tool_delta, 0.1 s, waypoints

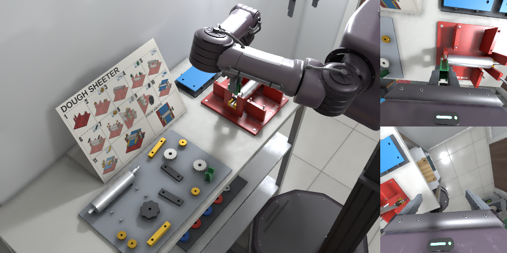R 431 989 1393, 1 100 0, 86 0 51, 110. L 155 1058 1043, 0 100 -1, 64 0 77, 19. Base. Camera 1206, 0 77 63, 100 0 0

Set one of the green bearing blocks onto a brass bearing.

R500500500500500500500 L500502505500500500482 B500500500
